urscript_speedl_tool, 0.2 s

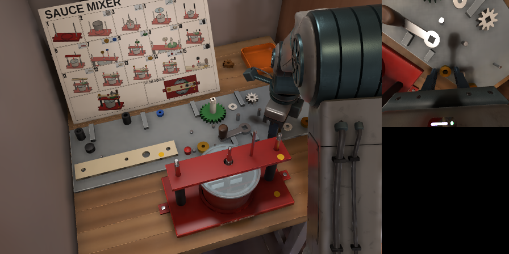R 189 689 554, 0 100 0, 49 0 87, 40. Camera 1599, -3 77 64, 100 4 0

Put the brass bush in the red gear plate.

speedl(in_tool([0.001, 0.000, 0.002, 0.00, 0.00, 0.00]), a=5)
rq_move(255)
